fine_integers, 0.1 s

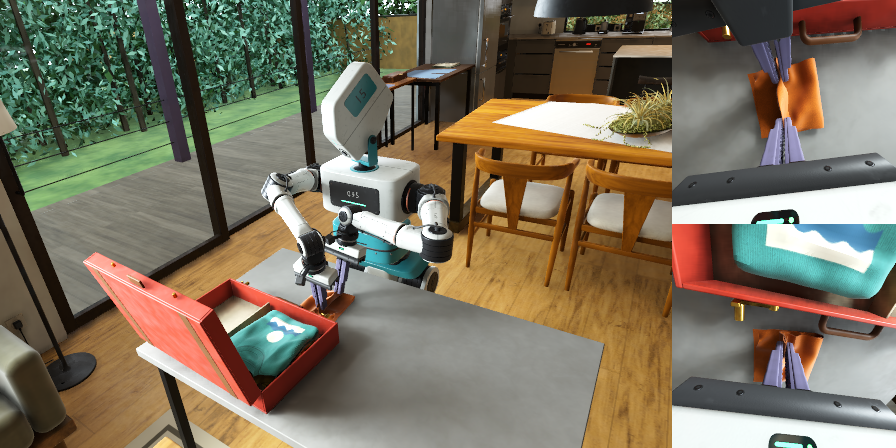R 438 58 816, -21 -12 -97, 5 -99 11, 6. L 346 62 819, 21 -10 -97, 1 -99 10, 4. Base. Camera 1317 820 1672, -71 -55 -45, -58 81 -7
43774,5823,81640,30110,560,-3188,602,34588,6153,81899,30224,366,3181,383,0,0,0

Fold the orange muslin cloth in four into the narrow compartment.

43692,6260,81491,30187,711,-3196,437,34568,6449,81550,30225,366,3178,415,-19,5,1
